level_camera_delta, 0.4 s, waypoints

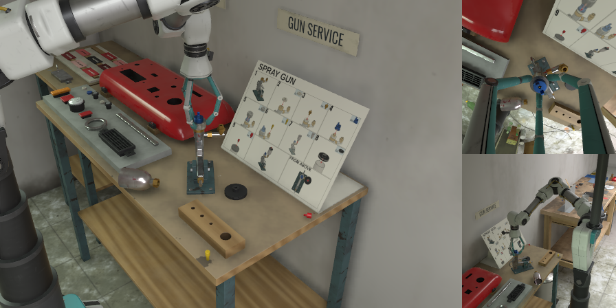R -92 654 1184, 0 100 -1, 60 0 -80, 36, tips 0 -23 198, 22 13 199, -21 13 199. Base. Camera 814, 0 54 84, 100 0 0

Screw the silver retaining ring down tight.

R500500500500497500502t500499500i501500500m499501500 B500500500
